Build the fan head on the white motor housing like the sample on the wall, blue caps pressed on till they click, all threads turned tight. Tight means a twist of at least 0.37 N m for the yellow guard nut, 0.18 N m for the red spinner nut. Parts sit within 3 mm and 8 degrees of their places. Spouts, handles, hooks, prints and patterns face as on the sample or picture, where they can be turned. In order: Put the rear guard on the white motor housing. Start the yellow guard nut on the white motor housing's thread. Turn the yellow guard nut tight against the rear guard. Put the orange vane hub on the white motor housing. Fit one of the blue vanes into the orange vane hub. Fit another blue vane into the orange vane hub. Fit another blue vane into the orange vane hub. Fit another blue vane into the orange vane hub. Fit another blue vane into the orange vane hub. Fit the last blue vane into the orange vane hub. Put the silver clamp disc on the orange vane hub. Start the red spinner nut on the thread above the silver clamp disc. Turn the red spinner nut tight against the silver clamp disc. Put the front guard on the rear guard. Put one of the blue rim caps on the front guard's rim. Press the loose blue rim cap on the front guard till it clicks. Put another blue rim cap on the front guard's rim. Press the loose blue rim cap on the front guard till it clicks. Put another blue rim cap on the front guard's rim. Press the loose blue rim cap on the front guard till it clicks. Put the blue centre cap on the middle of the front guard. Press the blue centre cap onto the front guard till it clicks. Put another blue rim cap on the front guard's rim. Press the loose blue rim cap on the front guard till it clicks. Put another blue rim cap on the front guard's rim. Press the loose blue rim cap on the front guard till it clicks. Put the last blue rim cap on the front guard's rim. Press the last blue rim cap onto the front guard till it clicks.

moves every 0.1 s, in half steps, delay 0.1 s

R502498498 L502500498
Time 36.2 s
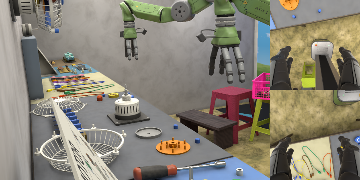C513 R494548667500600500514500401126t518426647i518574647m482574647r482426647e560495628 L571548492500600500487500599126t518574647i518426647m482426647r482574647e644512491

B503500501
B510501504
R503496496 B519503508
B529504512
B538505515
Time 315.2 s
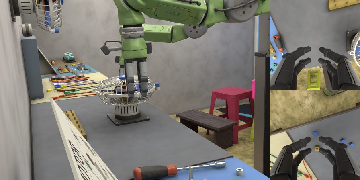C513 R484576617483599499507500400021t518481647i518518647m482519646r482482647e568513593 L501550464500600500490500600022t519519646i518481647m482481646r482518647e576496482

R503510499
R503528497
R503540497
R503540499501498503500
R502528501
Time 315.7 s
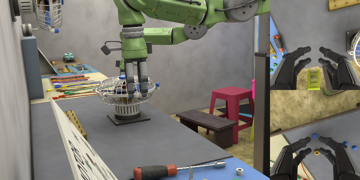C513 R484582616483599499507500400021t518481647i518518647m482519646r482482647e568514593 L501550464500600500490500600022t519519646i518481647m482481646r482518647e576496482

R503512499
hold
hold
Rt500505500i500494500m500495500r500505500
hold
Rt500505500r500505500
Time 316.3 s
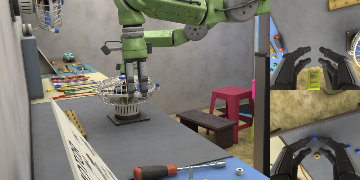C513 R484585616482598499507500400020t518482647i518518647m482518646r482482647e568515593 L501550464500600500490500600022t519519646i518481647m482481646r482518647e576496482

R502500501t500505500i500495500m500495500r500505500
Rt500503499i500495498m500497499r500504499
Rt500504498i500492497m500494498r500506498
hold
Rt500506498i500491497m500495498r500505498
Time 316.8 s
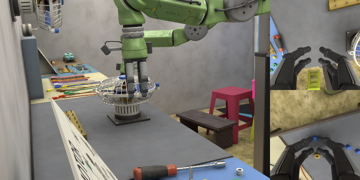C513 R484585616482598499507500400010t518487647i518513647m482511646r482489646e568515593 L501550464500600500490500600022t519519646i518481647m482481646r482518647e576496482

hold
hold
R503480499 L521498506500498500500
R503460497 L544498515
R501438487 L572498524500496500500
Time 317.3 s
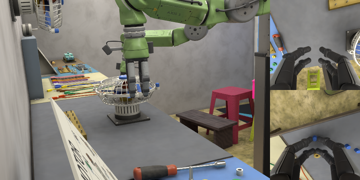C513 R484583616482598499507500400009t518487647i518513647m482508644r482493644e569515593 L503550465500600500489500599022t519519646i518481647m482481646r482518647e577496482

R499430474500496500500 L593498532500494500500
R496432449500492500500 L605500534500492500500
R492442426500488500500 L605500534499492497500
R488448410498486499500 L587500529501494498500
R486450404499484497500 L569502522501496498500
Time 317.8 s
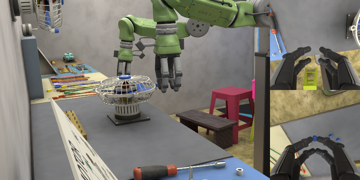C513 R483567605482598498513501401009t518487647i518513647m482508644r482493644e569512591 L526550473499600499484500599022t519519646i518481647m482481646r482518647e598501488

R484448402499484497500 L544502515
R484448402500484500500e484476481 L522500509501498498500e516508504
R487448401499484502500 L509500504
R489446401498484499500
R488446403498484499500
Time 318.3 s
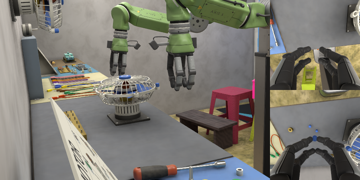C513 R479554579483598496527501404009t518487647i518513647m482508644r482493644e566507586 L533550476499600500482500598022t519519646i518481647m482481646r482518647e608503491

R486448402498484499500
R488458399498482499500
R487466396498482499500
R486480392499482502500
R485490389499482502500
